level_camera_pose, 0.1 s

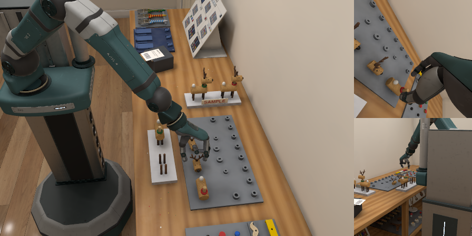R 74 749 571, 1 93 -36, 100 1 6, 31, tips 15 15 124, 15 79 126, 7 44 74. Base. Camera 1707, 1 71 71, 100 -2 0
R519687393501593464600501506031t500500500i500500500m500500500 B500500500

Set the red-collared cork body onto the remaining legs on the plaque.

R524694385502592461600500506031
